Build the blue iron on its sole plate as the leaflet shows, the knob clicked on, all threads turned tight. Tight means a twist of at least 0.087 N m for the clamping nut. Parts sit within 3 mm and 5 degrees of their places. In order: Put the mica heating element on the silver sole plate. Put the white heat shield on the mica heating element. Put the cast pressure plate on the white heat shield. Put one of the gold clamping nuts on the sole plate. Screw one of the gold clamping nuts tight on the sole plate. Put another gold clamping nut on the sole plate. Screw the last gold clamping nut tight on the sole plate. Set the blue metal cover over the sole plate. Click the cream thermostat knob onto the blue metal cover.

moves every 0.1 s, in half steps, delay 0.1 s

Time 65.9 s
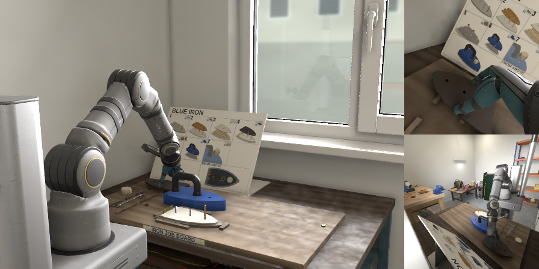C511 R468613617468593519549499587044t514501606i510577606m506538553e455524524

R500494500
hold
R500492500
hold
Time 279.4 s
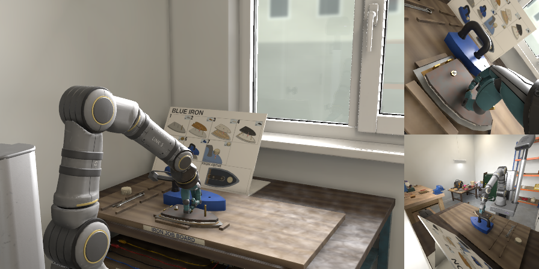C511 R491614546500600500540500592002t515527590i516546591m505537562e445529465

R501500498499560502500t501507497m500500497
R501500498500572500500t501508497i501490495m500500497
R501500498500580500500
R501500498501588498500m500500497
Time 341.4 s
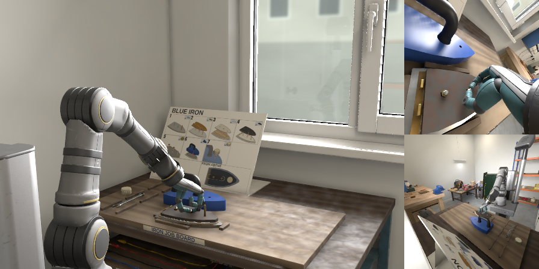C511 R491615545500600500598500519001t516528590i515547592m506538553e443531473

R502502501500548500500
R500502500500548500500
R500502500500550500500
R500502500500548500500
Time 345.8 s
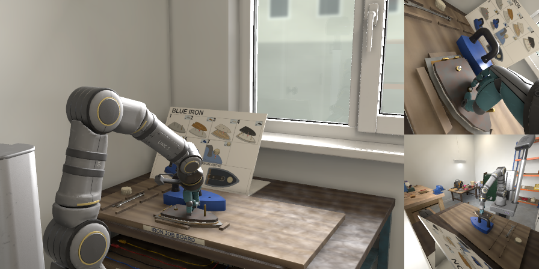C511 R491615546500600498500502600009t515524591i515555591m506537563e450530469

R496498505504346502500
R495500502504344502500
R496502498501364503500
R499502497501406503500i499500500
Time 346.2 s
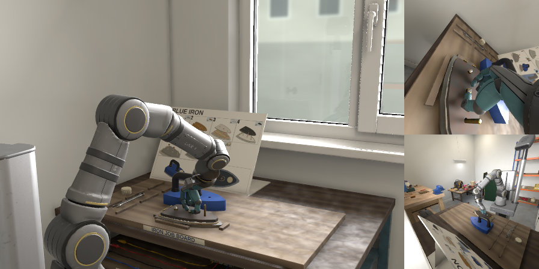C511 R490615547500600500429500571010t515524591i515556592m506537563e463537478

hold
hold
hold
Ri500499500
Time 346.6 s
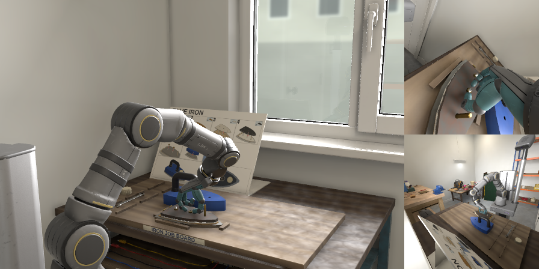C511 R490615547500600501416499554010t515524591i514556592m506537563e466540481

hold
Rt500504500i501494500
R501500498
Ri501494500
Rt500497500i501494500
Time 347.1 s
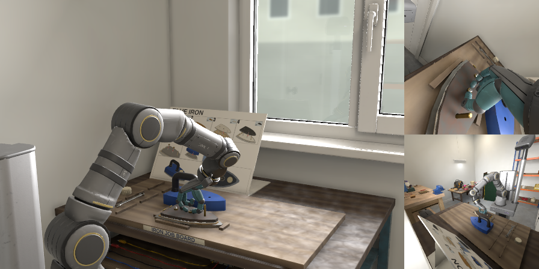C511 R490615547499600500416499554004t515527591i515550592m506537563e466540481

Rt500497500i501494500
Rt500500499i500497498
Rt501509496i501492494m500500498
Rt502515492i503488490m500500497
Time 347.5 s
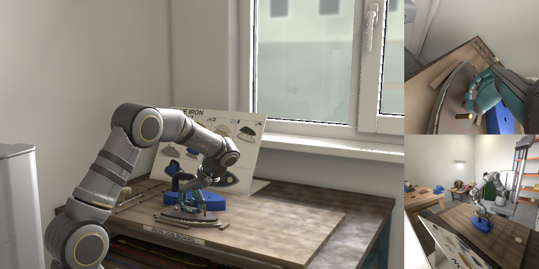C511 R490615547499600500415500553003t515526590i516547592m506537563e466540481

Rt502515492i504486489
Rt502517492i504483489m500500497
hold
Rt501515492i503484489m500500497
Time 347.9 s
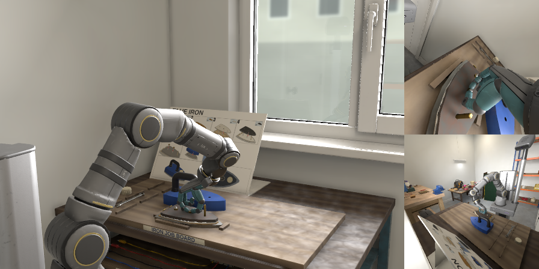C511 R490615547500600500416500553002t515528590i515547592m506537559e466540481

Rt501511495i503488492
Rt500508496i502490493m500500497
Rt500506497i502492494
Rm500500498
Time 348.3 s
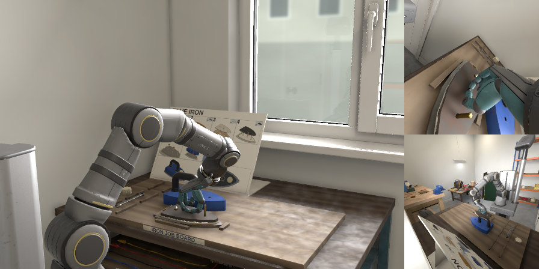C511 R490615547500600500416500554001t515528590i516546592m506537556e466540481

R500500500500508500500i500491494m500500498
R500498500500522500500
R502498501500536500500t501507497m500501498
R504498502500546500500t501509497i501491494
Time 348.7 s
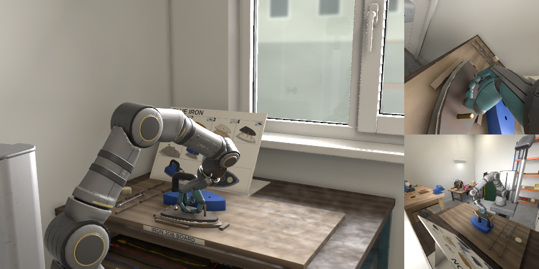C511 R490615546500600500419500558001t514528590i516546592m506537554e465539480

R504498502500552500500t502510496i502489493
R502498501500554500500t501511496i500488493
R502498501500554500500t502511495i498488492
R504498502500554500500t503513493i501486490
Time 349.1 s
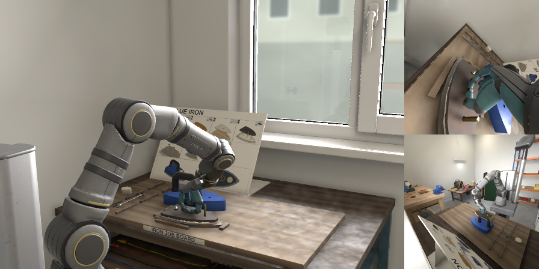C511 R490615546500600500437500577001t514528590i517545592m506538552e461535476

R504500502500552500500t504515492i502485489
R504500502500552500500t504517490i503484487
R504500502500552500500
R506498502500554500500
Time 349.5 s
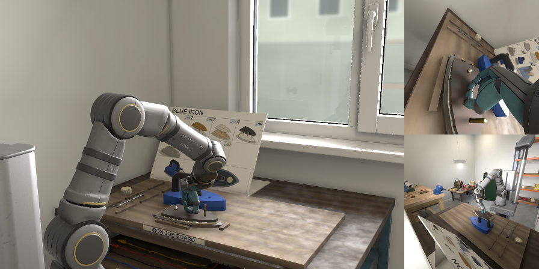C511 R490615546500600500460500592001t514528590i516545592m506538552e456533472

R506498502500554500500t504517491
R506498502500554500500
R506498500501554498500
R506498500501554498500
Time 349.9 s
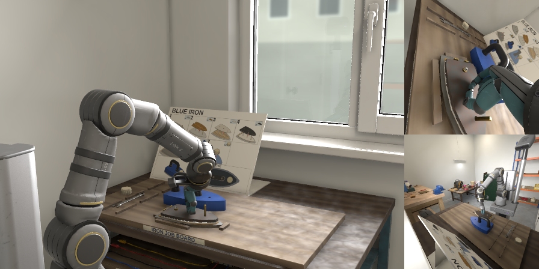C511 R490615546499600499487501599001t514528590i516545592m506538552e452531469

R506498500501554498500
R506498500500554500500
R506498500501548498500
hold
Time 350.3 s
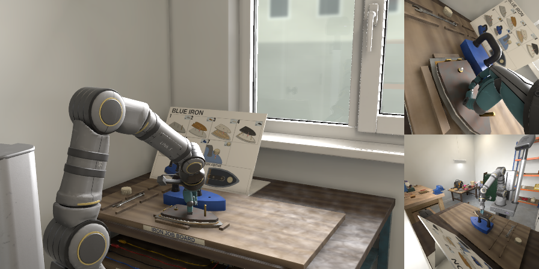C511 R491615546499600499514501599001t514528590i516545592m506538552e448530467

hold
R504498500501508498500
hold
hold
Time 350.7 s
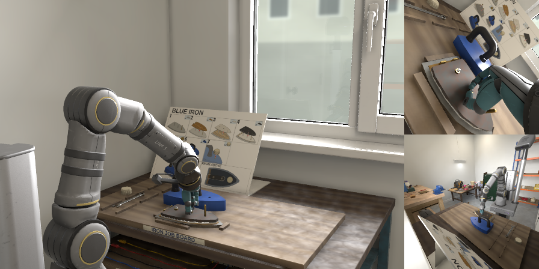C511 R491615546499600500525500597000t514529590i516545592m506538552e447529466

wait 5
R502500501500500500500
hold
hold
hold
R502500501500500500500
hold
hold
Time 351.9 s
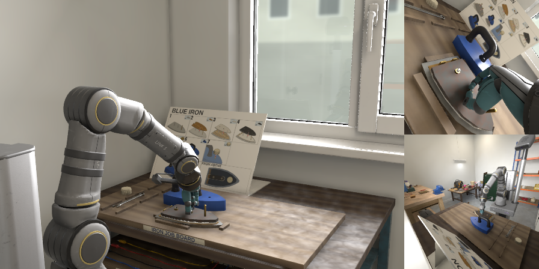C511 R491615546498600500525501597001t514529590i516545592m506538552e447529466

hold
Rt503512494i502488492
Rt501504499i501496498
Rt500499500i500501500
R500500500t500498500
Rt500497500i500502500
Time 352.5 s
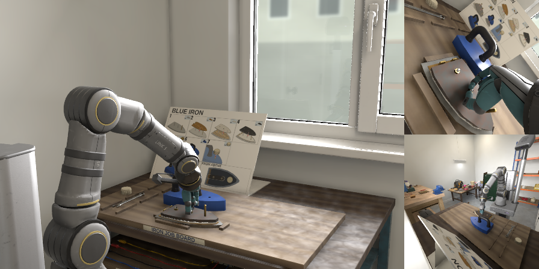C511 R491615546499600500525501597002t514528590i516546592m506538552e447529466

Rt500497500i499503500
Rt500495500i499509500m500499502
Rt500497500i498511500m500499505
Rt501500500i498511500m500498506
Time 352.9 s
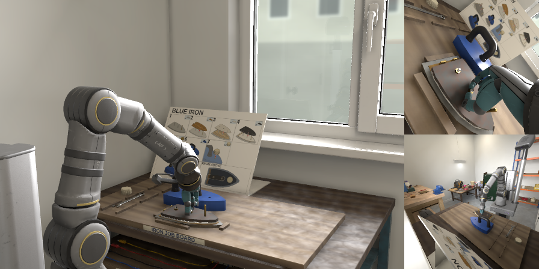C511 R490616546498600500525501597007t514524590i516548591m506537554e447529466

Ri498511500m500499506
Rt501501501i497511501m499500505
Ri497511501
Ri497511501
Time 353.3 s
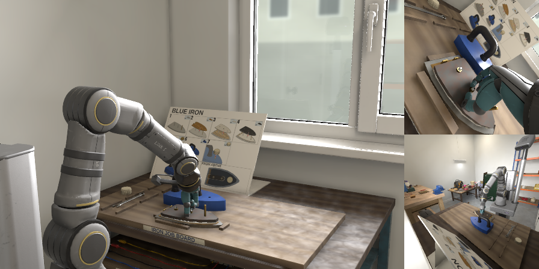C511 R490616545498600500525501597006t514525589i515551590m505536561e447529466

Rt501499502m500500501
Ri497512502
hold
Ri497513502
Rt502498502
Ri497514502
Ri496514502
Rt502497503
R506496511i496515503
R513494516500502494500
R516492520501502492500t502496503i496516503
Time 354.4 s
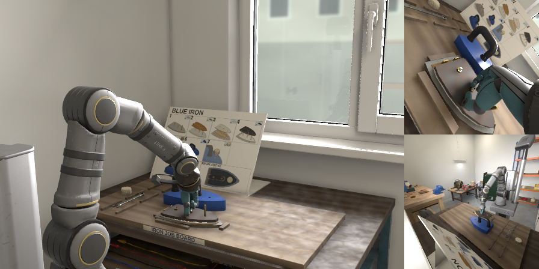C511 R490616545498600500525501597006t515525590i515552591m505536562e447529466

R518492519
R508498506t499500499i499500500
Ri500495499
Rt498503498i501490499
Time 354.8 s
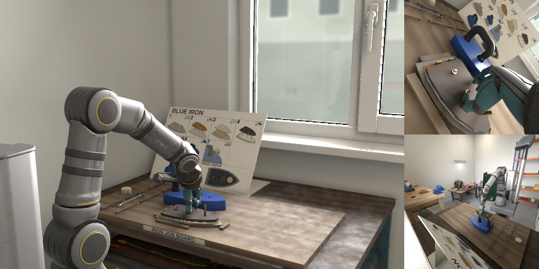C511 R492615548501600500526500597015t515522592i513564593m505536562e447529467

Rt499503498i501491498
hold
Rt500503498
Rt500499499i500498500
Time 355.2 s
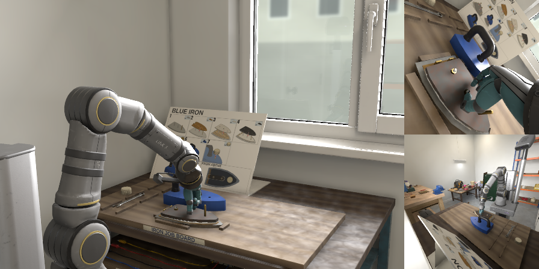C511 R492615547502600500526499597010t514523590i514555591m505536562e447529467

R496500498t500496500i501495500
R494502493
R492502492i501495500
Ri500495500
Ri500495500
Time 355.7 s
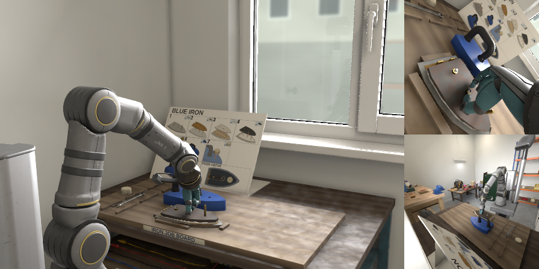C511 R491615547502600500526499597011t514519591i515550592m505536562e446529466

Ri500495500
Ri501495500
Rt500503499i500497498
R501502498t501509497i502493494m500500498
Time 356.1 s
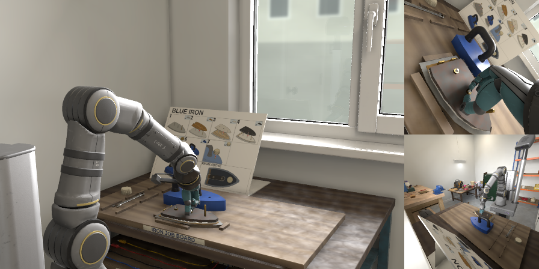C511 R491615547502600500526499597009t514520590i516546593m505536562e446529466

Rt501515494i503487490m500500497
Rt501515494i503485489
Rm500500497
Rt502515493i504483489
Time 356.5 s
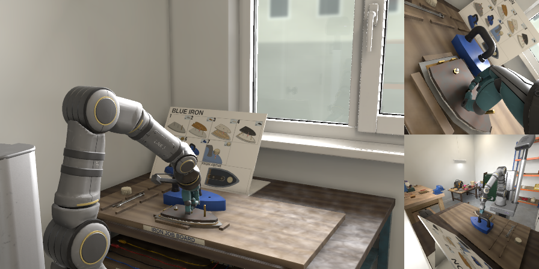C511 R491615546502600500526499597002t515526590i516545591m505536559e446529466

Ri504483488m500500497
hold
hold
Rt499514492i504483487m500500498
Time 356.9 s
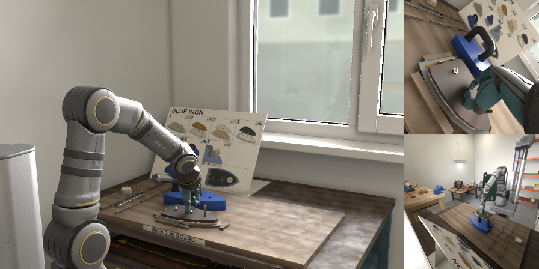C511 R491615546502600500526499597002t517526590i516545592m505536555e446529466

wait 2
Rm500501498
R500504500500512500500
R500504500500528500500
R500504500500540500500
R498504499500548500500
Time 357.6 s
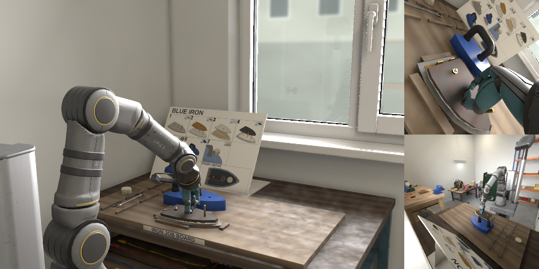C511 R491615546502600500533499595002t517526590i516545592m505537553e445529465

R498504499500552500500
R498504499502552501500
R498504499502554501500
R498504499502554501500
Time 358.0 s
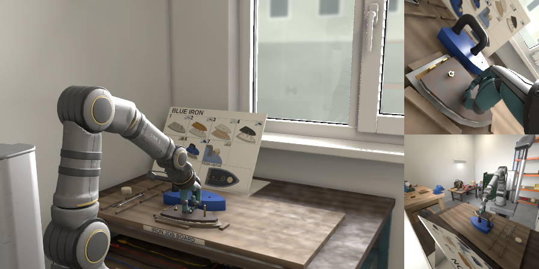C511 R492615546501600500556500583002t516527590i516545592m505537553e444529465

R498504499501554498500
R498502499501554498500
R499502502501554498500t498513492i504483486
R499502502503554499500
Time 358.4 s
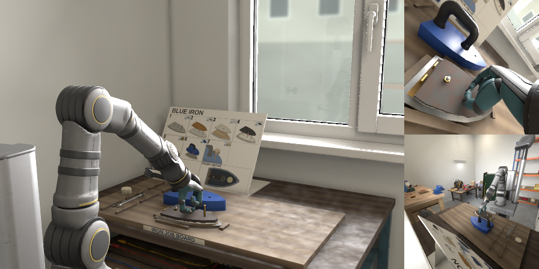C511 R492615546501600500577499564002t516527590i516545592m505537553e443529466

R499502502503554499500
R499502502501554498500
R499502502501554498500
R497502501500554500500
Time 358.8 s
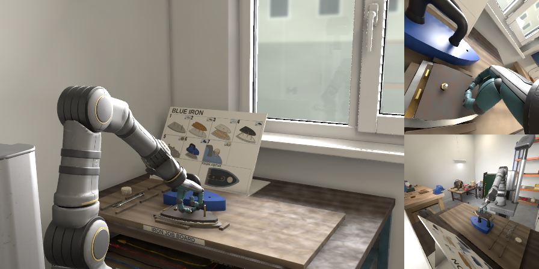C511 R492615545501600500591499540002t516527590i516545592m505537553e443530469

R497502501500554500500
R497502501500552500500
R498502504500540500500
R498502504500526500500
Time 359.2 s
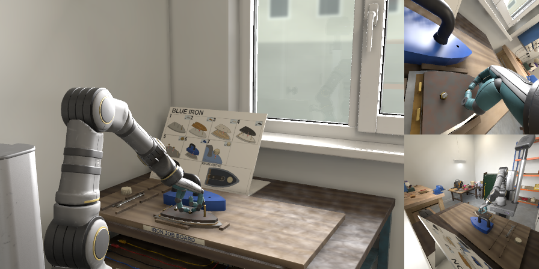C511 R491615545501600500599499514002t516527590i516545592m505537553e443531474

hold
hold
Rt497513492i504482485
hold
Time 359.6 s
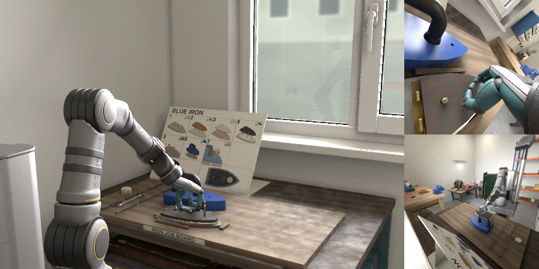C511 R491615545501600500600499506002t516527590i516545592m505537553e444531475

R502500501
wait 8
Rt499508496i502489492
Rt500501500i500499500
Rt500499500i500501500
Rt500498500i500502500
Rt500497500i499503500
Rt500496500i499505500m500500501
